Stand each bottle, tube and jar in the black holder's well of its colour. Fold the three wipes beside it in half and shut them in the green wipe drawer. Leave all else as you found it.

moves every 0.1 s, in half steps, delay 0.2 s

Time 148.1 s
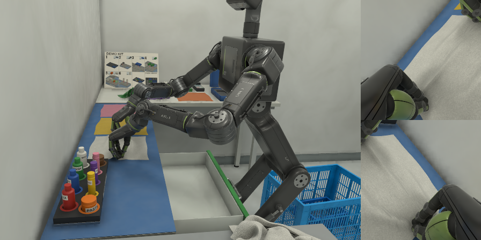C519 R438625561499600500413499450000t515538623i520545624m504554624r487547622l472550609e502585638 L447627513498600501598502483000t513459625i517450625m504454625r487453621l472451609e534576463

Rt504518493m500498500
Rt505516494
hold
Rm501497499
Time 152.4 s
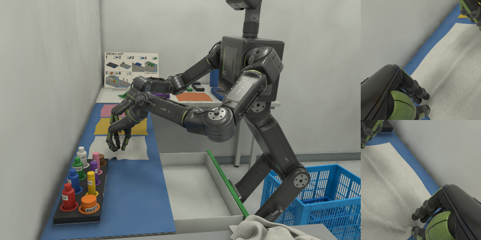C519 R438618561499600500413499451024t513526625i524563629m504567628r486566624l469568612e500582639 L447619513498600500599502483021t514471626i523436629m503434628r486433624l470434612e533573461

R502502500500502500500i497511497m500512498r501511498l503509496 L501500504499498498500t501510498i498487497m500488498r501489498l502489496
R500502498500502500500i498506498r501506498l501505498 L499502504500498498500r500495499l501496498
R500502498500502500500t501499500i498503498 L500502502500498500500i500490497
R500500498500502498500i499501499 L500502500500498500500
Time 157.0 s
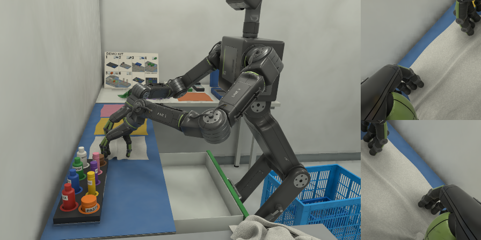C519 R436625558500600500408500460064t515509624i521585625m504591625r488585621l472586609e501584633 L444627515501600500600499493064t515492624i521415625m504411625r487415621l473415609e531577467

Rt500504500i500497500m500497501 Lt501497500i500503500m500503500
Rt500509500i500494500m500495501 Lt501492500i500505500m500505500r500501500l500501500
Rl500499500 Lt501491500i499506500m500505500r500501500
Rt500507499i500494499m501493500r500498500l500498500 Lt501491499i499506500m500506500r500502500l500502500
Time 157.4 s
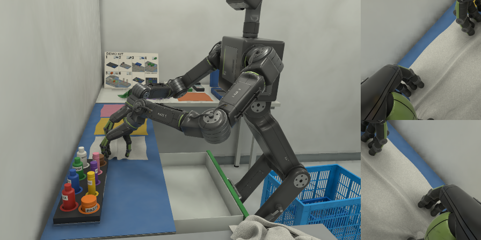C519 R436625558500600500409500460059t515514624i521584626m504592625r488582621l472584609e501584633 L445627515501600500600499493060t515488624i521417625m504410625r487419622l473417609e531577467

Rt500506499i500495500m501491500r500496500l500496500 Lt500492499i500507500m500505500r500503500l500503500
Rt500503500i500496500r500495500l500496500 Lt500494499m500505500r500504500l500504500
Rt500500501i500498500l500496500 Lt500498500r500504500l500504500
Rt500498500m500491500r500497500l500497500 Lt500501501m500503500r500504500l500503500
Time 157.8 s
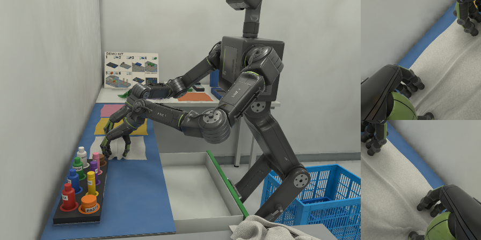C519 R436625558500600500409500460045t515523624i521576625m504591625r488579621l472581609e501584633 L444627515501600500600499493046t516479624i521420625m504416625r487421622l473420609e531577467

Rr500497500l500497500 Lm500502500r500503500l500503500
Rt500498500 Lt500502500r500503500
Lm500501500l500502500
Rt500502500i500499500m500493500 Lt500498500i500507500m500502500
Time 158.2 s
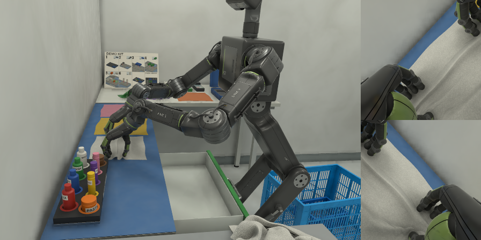C519 R436625558500600500409500460045t515522624i521575625m504588625r488575622l472577609e501584633 L444627515501600500600499493044t515479624i521421626m504420625r487426622l473424609e531577467

R505504503t501507499i500497500m500492500 L506502500t500493499i500509499m500503500
R505502503
Rt500506499i500497500m500492500r500499500l501499500 Lt500493499i499509499m500503500r500502500l500502500
Rt500504499i500497499m500493499r500497500l501498500 Lm500503499r500503500l500503500
Rt500503500i500497500m500493500l500497500 Lt500496500i500505500m500504500r500503500l500503500
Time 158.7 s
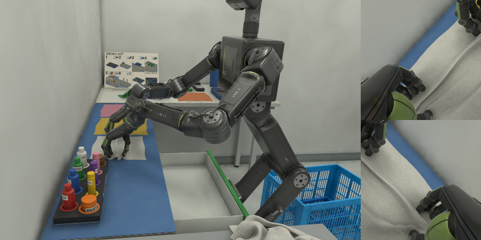C519 R437625558501600500409501459038t516526623i521572625m504585625r488575622l472576609e501584633 L445627515501600500600499493035t515474623i521426625m504422625r487428622l473426609e531577467

Rt500503500i500497500r500497500l500497500 Lt500497500i500504500m500505500r500503500l500503500
Ri500497500m500495500r500498500 Lt500497499m500504500r500503500l500503500
Rt500503499i500497499m500494499r500497500l500497500 Lt500496499i500506499m500504500r500503500l500503500
Rt500503499m500494499 Lr500503500l500503500
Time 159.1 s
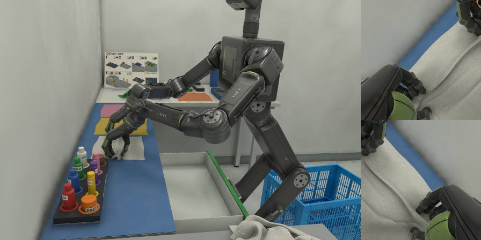C519 R437625558501600500409501459029t516530623i521569625m504580625r488571621l472573609e501584633 L445627515501600500600499493026t516469623i521431625m504426625r487431622l472429609e531577467

Ri500498500r500498500l500498500 Lm500502500
Rm500496500 L504500501t500498500i500504500m500502500r500502500l500502500
Rr500499500l500499500
Rt500501500i500499500m500496500r500499500l500498500 Lt500498500i500502500m500503500r500502500l500502500
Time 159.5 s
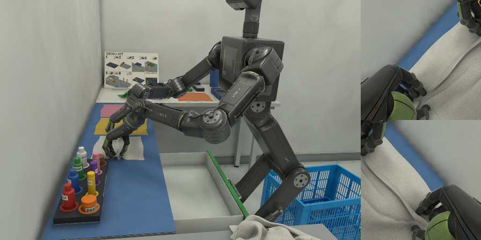C519 R437625558501600500409501459023t516533622i521566624m504576625r488569621l472571609e501584633 L445627515501600500600499493018t516466622i521436624m504429625r488435622l472433609e531577467

Rt500502500i500499500r500499500 Lt500498500i500503500m500504500r500502500l500502500
Ri500499500r500499500 Lt500498500r500502500l500502500
Ri500498500m500497500r500499500l500499500 Li500503499m500503499r500502500l500502500
Rt499501500m500496500r500498500l500499500 Lr500502500l500502500
Rt499501500 Lt500501501i500501500m500501500r500502500l500502500
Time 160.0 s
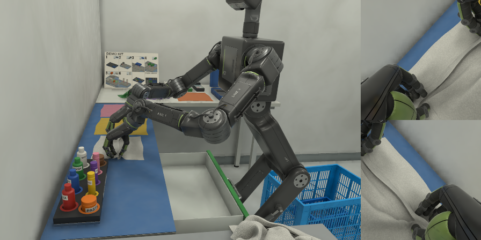C519 R437625558501600500409501459020t516535622i521564624m504575625r488567621l472569609e501584633 L445627515501600500600499493013t516463622i521439625m504432625r488437622l472435609e531577467

Rt500502500i500499500l500499500 Lt500503501
Ri500499500m500496500r500499500l500498500 Lt499504501i500499501
Ri500498500r500499500 Lr500501500l501501500
Rt500501500r500498500
Rt500502500i500498500m500496500l500498500
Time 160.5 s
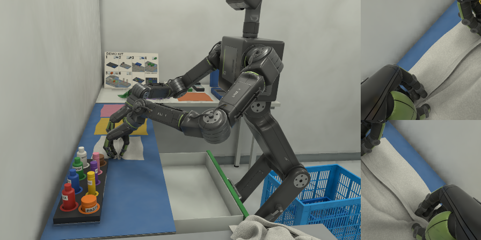C519 R437625558501600500409501460016t516537622i521562624m504573625r488565621l472567609e501584633 L445627515501600500600498493013t516465623i521440625m504433625r488440621l472438609e531577467

Rt500504499i500497499m500496499 Lt500499500i501500500m500501500
Rt500505498i500497499m500495499r500499500 Lt501495499i500502499m500502500
Rt500505498i500497499m500495499r500498500l500499500 Lt501490497i500505498m500503499
Rt500504499 Lt501490497i499505498m500503499r500501500
hold
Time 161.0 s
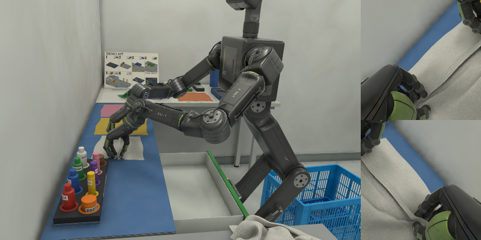C519 R437625558501600500409501460009t516540621i521559624m504570625r488563621l472565609e501584633 L445627515501600500600498493013t515465623i521440625m504434625r488441621l473439609e531577467

Ri500498500l501499500 Lm500502500l500501500
Rt500502500m500498500r500499500 Li500503500
Ri500497499l500498500 Lt501497499m500502500
Rt500503499i500496499m500498500r500498500 Lr500501500l500501500
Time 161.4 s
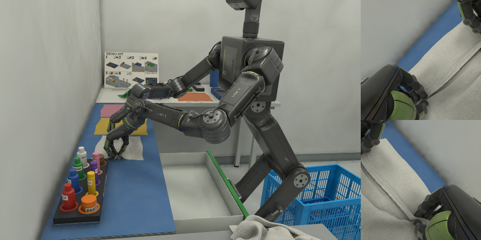C519 R437625558502600501409502460004t516543621i521558624m504566624r488561621l473563609e501584633 L445627515502600500600498493002t516457621i520443624m504437624r488442621l473439609e531577467

Rm500498500l500498500 Lt500496499i500504499m500502500
Rt501508497i500493498m500497499 Lt501490497i500507498m500503500r500502500l500502500
Rt501510496m500497499 Lt501489496i500508497m500503499
Rt501510496i499492497r500499500 Lt501489495i500509497m500503499r500502500
Rm500498500l500499500 Lt501488495i499510497l500502500
Rt501510496
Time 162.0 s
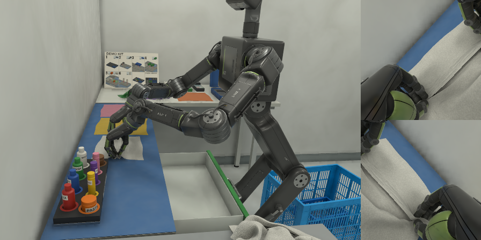C519 R437625558502600501409502460001t516544621i521558624m504562623r488559621l472561609e501584633 L445627515502600500600498493000t516456621i521443624m504441624r488443621l473441609e531577467

Rr500499500 Lm500501500r500501500
R501498502i500491497l500499500 Li499511496m500502500r500501500l500501500
R500494502m500498500 L502496500t502488495
R500492502t501510496r500499500 L502492500r500501500
R502488500i499490497 L500488500r500501500l500501500
R502484500t501511496l500499500 L502484500t502487495m500502499
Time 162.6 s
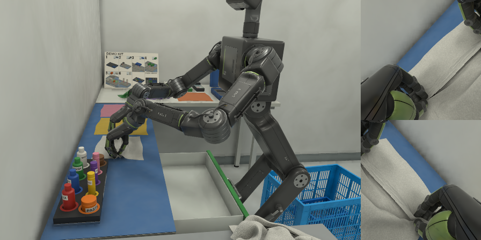C519 R437625558502600501409502460000t516545621i521558624m504561624r488558621l472559609e501584633 L445627515502600500600498493000t515456621i520443625m504443624r488445621l472444609e531577467

R502482500r500499500 L502482500i500512496r500501500
R502480500t502512495i500489496m500498499l500499500 L502480500
R502480500r500499500l500499500 L502480500
R500480502r500499500 L502480500m500502500r500501500l500501500e493488494
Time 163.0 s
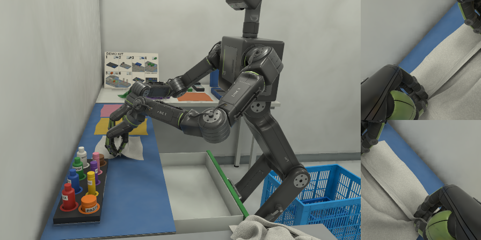C519 R437623558502600501409502460000t515545621i520558625m504560624r488557621l472559609e500584633 L445625515502600500600498493000t515455622i521443625m504443623r488446621l472445609e530576467

R500480502 L502482500
R502484500 L502484500t502487495i499512496
hold
Lt502487494i499513495r500501500l500501500
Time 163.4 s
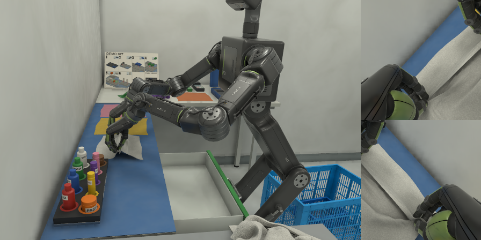C519 R437619558502600501408502460000t516546621i522558625m504559623r488556621l472558609e499583633 L445621515502600500600498493000t515455622i521444625m504444623r488447622l472445609e530574465

Lt502486494m501502499
Lr500501500
Lr500501500
Lm500503499
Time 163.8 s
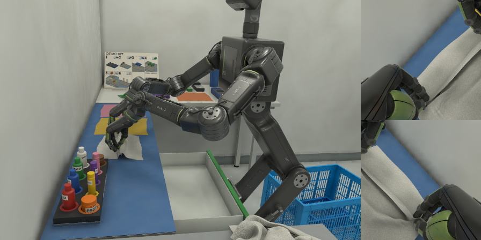C519 R437618558502600501409502460000t516546621i522557625m504559623r488555621l472558609e499582633 L445620514502600500600498493000t514451621i522447625m504445624r488448622l472446609e530574465

Lt501505504i499503501m499502502r500504500l500504500
Lt501506504r499500500l500501500
Lm500504501r500499500
Lt502499499i499505498m500501499
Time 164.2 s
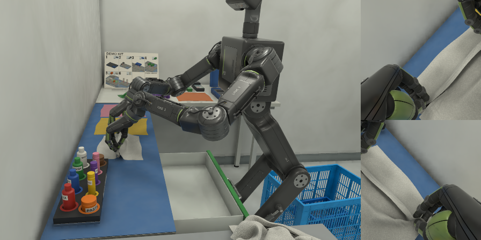C519 R437618558502600501409502460000t516546621i522557625m504559623r488555621l472558609e499582633 L445620514502600500600498493000t514452622i522446626m504445625r488450622l472447609e530574465

Lt502498499m500501499
Lt502497499
Lt502496499
R502500500
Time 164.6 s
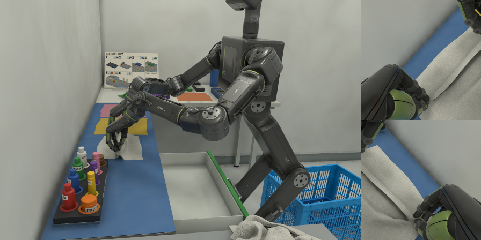C519 R437618558502600501409502460000t516546621i522557625m504559623r488555621l472558609e499582633 L445620514502600500600498493000t513456624i521448626m504446625r488449622l472448609e530574465

R501504502 L501500502
R501504502 Lt502498499
L502500500i500504499
R502498500
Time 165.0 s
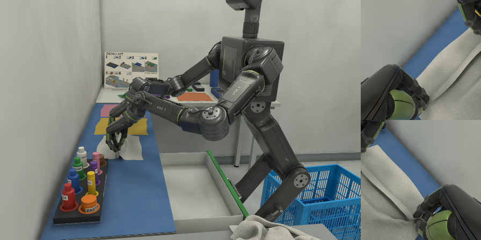C519 R437619558502600501409502460000t516546621i522557625m504559623r488555621l472558609e499583633 L445620515502600500600498493000t513455624i521447626m504446625r488449622l472448609e529574465

Rt501510496i499490497m500499500 L502498500t501499500i500503499r500499500l500498500
Rt500498500i499500499m500506501r499508501l499508501 Lt501509501i500493501m500492501r499491501l499491502
Rt500479503i499515501m500515502r499519501l499514501 Lt501523502i501480501m500480501r499478501l499480502
Rt500469503i499517501m500516502r500523500l499519501 Lt501529501i501471501m500477500r500474500l499475500
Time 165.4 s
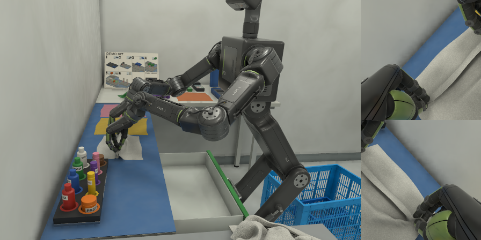C519 R437619558502600501409502460000t515545621i522557625m504559624r488556621l472558609e499583633 L445621515502600500600498493000t513456624i522448626m504446625r488448622l472446609e530574465

Rt500472502i500520501m500515501l501518499 Lt500523499i499480499r501483499l501483499
Rr501508499l501511499 Lt500512499i499490498m500491499r501490499l502490499
Rr500503500 Lt501504500l502495499
Lt501501500
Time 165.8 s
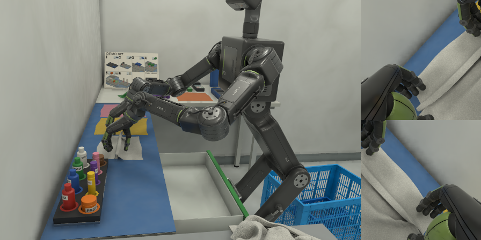C519 R437619558502600501409502460046t515516624i521577626m504578626r488579622l472580610e499583633 L445621515502600500600498493047t514484624i522421627m504423625r487423622l471421610e530574465

hold
Ll500499500
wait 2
R504502501500500502500t500494501i500507500m500507500r500507500l501505500 L503502503500500502500t500507500i500493500m501493500r500493500l500493500
R506506500499500504500t500494501l501504500 L505506503501500504500
R510510501499500504500t500495500 L507510504501500504500
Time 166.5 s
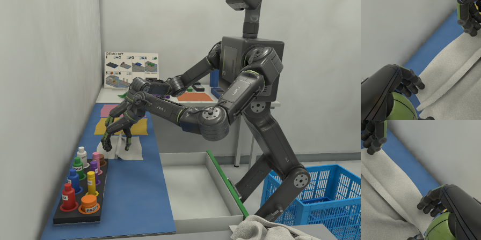C519 R437619558502600501409502460053t515513624i521580626m504580626r487581622l472582610e499583633 L445621515502600500600498493051t515486624i521420625m503420625r488419622l473417609e530574465

R511510499497500505500l500503499 L507512504501500504500m500498500
R509512498 L507514504501500504500
R506514500500500502500 L506514501
R502512500 L504512501
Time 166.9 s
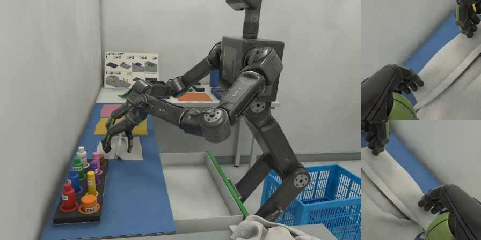C519 R438621558499600499409499460066t515507625i521587626m504587626r487588622l473587609e501585634 L446623515499600500600501493065t515493624i521413625m504413625r488413622l473411609e531575465

R502510500 L502510500
R504508501 L501508502
R504506501 L504506501
R501502502 L504502501
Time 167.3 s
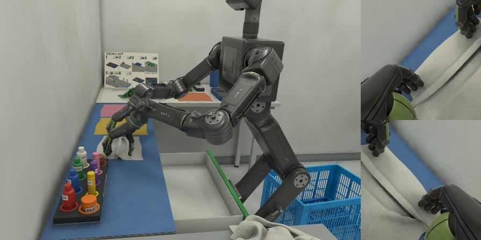C519 R439624558498600499409498460066t515506624i521587626m504587626r487588622l472589609e502586634 L446626515498600500600502493065t515493624i521413625m504413625r488413622l473412609e532577465

L502500500
hold
hold
R504500501t500486500i500512500m500514500r500512500l500510496 L504500501t500513500i500489500m500489500r500489500l499490496
R508500502t500481498m500520499l500513495 L508500502t500519499i499486500m500484500r500485500l500490496
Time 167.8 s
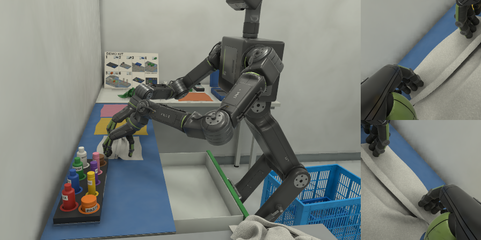C519 R439625558498600499409498460066t515506624i521587626m504587626r487588622l472589609e502586634 L446627515498600500600502493065t515493624i521413625m504413625r488413622l473412609e533577466

R510502502t500480496m500515499r500511499 L510500502t500521497r500487500
R510500502t500487495i500505499r500506499l500504498 L510498502t501515496i500495500l500493497
R510498502t500494497r500504500 L510498502t501508497i500498500
R508498502t500503502i500503500 L508498502500500502500t500497501
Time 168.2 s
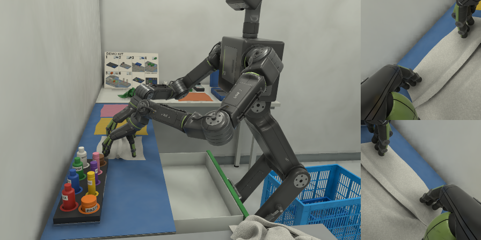C519 R440625558498600499408498460096t515490623i521599626m504603625r487599622l472601604e503586635 L447627516498600500600502493095t515509624i521399625m504399625r488399622l473403606e533578465

R508498502t500507503m500498500 L508498500t499494502l499498499
R510498502t500507503 L508496500t499494502
R510498502t500503501m500497500 L508496502t500495502
R508498502t500502501 L508498502
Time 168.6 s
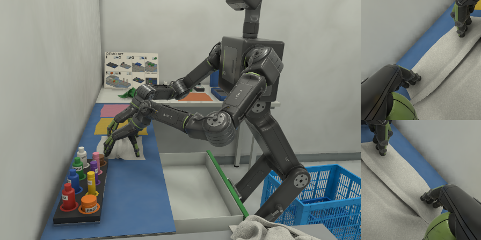C519 R441626558498600499408498460096t515488623i521603625m504605625r487604622l472602604e504587635 L449627516497600500600503493096t515513622i521397625m504397625r488397622l473400604e534578465

R508500502 L510498502
R508500502 L510500502
Rt501499500
Lt501502499
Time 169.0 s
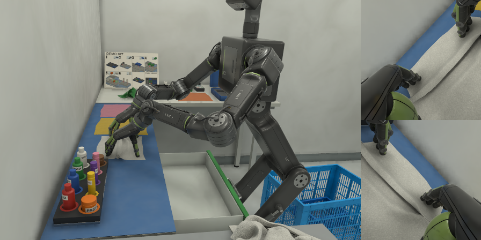C519 R443625559498600499409498460096t514492624i521603625m504603625r487604622l472602604e504587636 L450627516497600500600503493095t515508624i521397625m504397625r488397622l472399604e535578464

R504500501t501498499 Lt501503499
Rt501497499
L503500503500500500500t501503499
R502498500500500498500 L503498503499500496500t502504499
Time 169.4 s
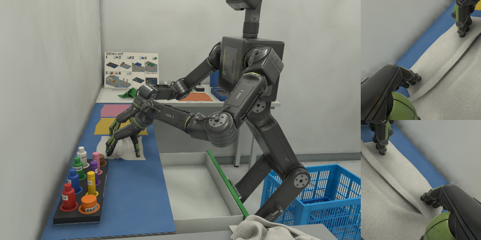C519 R443625559498600499409498460095t514493624i521603625m504603625r487604622l472602604e504587636 L451627516498600500600502493095t514507624i521398625m504397625r488397622l472399604e535578464

R502496500503500495500 L501496502500500492500
R502494500504500491500m500500501 L500494502500500492500t501501500
R502494500504500491500t500501500 L500492500500500492500t499499501
R502494500502500490500m500498501 L502494500498500491500
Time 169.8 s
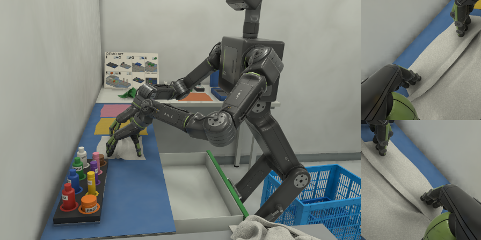C519 R443625559500600500408500460096t515490624i521603625m504603625r487604622l472602604e504587636 L451627516501600500600499493096t516510623i521398625m504397625r488397622l472399604e534578464

R502496500502500490500 L502494500498500491500
L501494502500500494500
Rm500497501
Rm500496501
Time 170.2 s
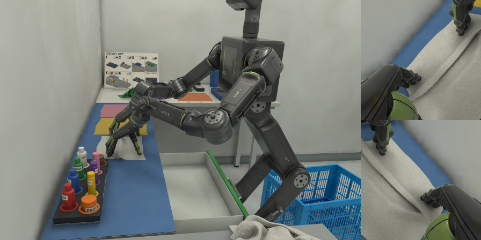C519 R444624559507600503409507460096t515491624i521603625m504605625r487604622l472602604e502585634 L451626516508600499599492493096t515510624i521398625m504397625r488397622l472399604e532576465

L502498500
hold
R498500501 L496498499
R494502500m501495500 L492498500
R492502500 L490498499
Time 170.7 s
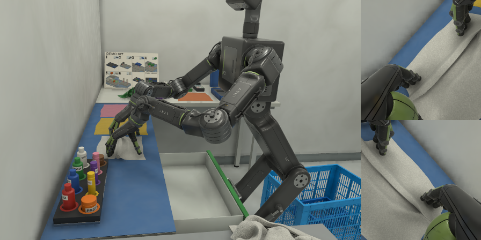C519 R443624559507600503409508460096t515491624i521603625m503604625r487604622l472602604e501585633 L451626516509600499599491493096t515509624i521398625m504397625r488397622l472399604e531576466

R492502500 L492498500
R489500501m500499501 L492498498
R489500501m500502501 L490498498
R490500499 L490498499
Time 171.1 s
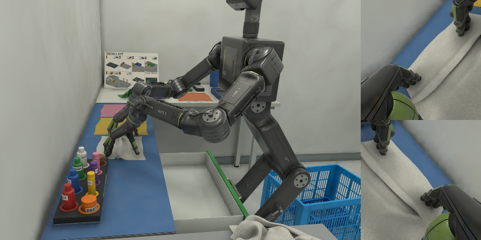C519 R442624558507600503409508460094t515491624i521603625m505598625r487604622l472602604e501585632 L449626516509600499599491493096t515509624i521398625m504398625r488397622l472399604e530576467

R490502499m499506500 L490498499
R490502499m499508500 L490498499m499499500
R487502501m499510499 L490498499
R487502501m499511499 L490498499
